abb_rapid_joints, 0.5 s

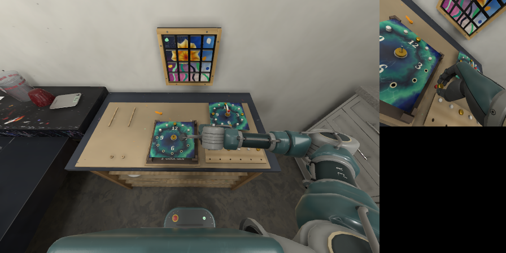R joints 62 45 -90 128 25 -84 87, 444 -63 886, -1 0 -100, 100 0 -1, 10, tips 15 33 125, 24 57 125, 6 59 126, -10 42 56, -22 41 51. Torso joints 730. Base. Head 0 54. Camera 127 -3 1442, 59 0 -81, 0 -100 0
MoveAbsJ [61.7,44.9,-89.6,127.6,25.4,-83.6,86.5], vmax, fine, tool0;
g_MoveTo 9.6;
Set_thumb [15.0,33.5,124.7];
Set_index [23.7,56.9,124.9];
Set_middle [5.9,59.1,125.6];
Set_ring [-10.3,42.2,55.9];
Set_little [-22.0,41.5,50.9];
Set_torso [730.0];
Set_base [0.0,0.0,0.0];
Set_head [0.1,54.0];

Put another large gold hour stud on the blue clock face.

MoveAbsJ [63.3,33.7,-88.6,119.1,27.2,-86.3,86.8], vmax, fine, tool0;
g_MoveTo 0.0;
Set_thumb [15.4,46.2,120.6];
Set_index [22.6,52.1,123.1];
Set_middle [5.7,51.3,122.0];
Set_ring [-10.6,42.4,55.7];
Set_little [-21.4,41.1,51.0];
Set_torso [728.9];
Set_base [0.0,0.1,0.0];
Set_head [0.1,53.9];
